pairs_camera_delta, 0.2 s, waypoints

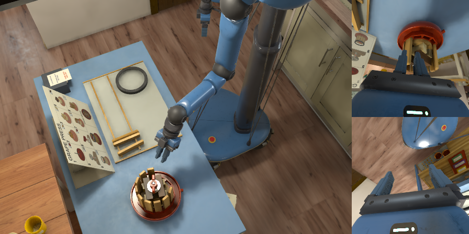R 157 -491 1967, 2 51 86, -7 86 -51, 94. L -63 172 1536, -30 81 50, 78 51 -36, 21. Base. Camera 2355, -2 -51 -86

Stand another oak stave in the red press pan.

R: position x=+0 y=+0 z=+0 | L: position x=-25 y=-35 z=+50 rotation rx=+2.3 ry=+6.3 rz=+9.0 | base forward=+0 left=+0 turn_left=+0.0
